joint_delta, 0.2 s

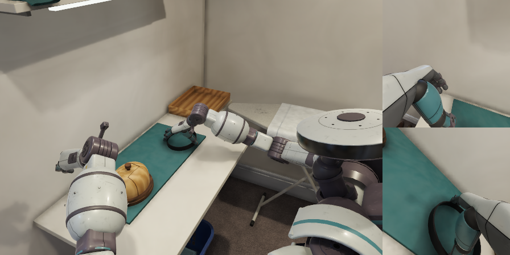R joints 78 40 -30 87 36 -80 9, 888 -384 25, 1 -19 -98, 99 12 -2, 119, tips -6 -14 145, 33 160 137, 6 167 142. L joints 119 53 -74 100 56 -67 98, 899 227 281, 36 -50 -79, -81 -58 0, 70, tips 21 -13 153, 30 -103 154, 6 -103 155. Torso joints 387. Base. Camera 129 717 936, 46 -72 -52, -85 -53 -1

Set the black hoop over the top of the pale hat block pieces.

R510499500500505485498500t502524506i498490507m499489506 L500500500501500500500501t500501500i500500500m500499500 B500500500
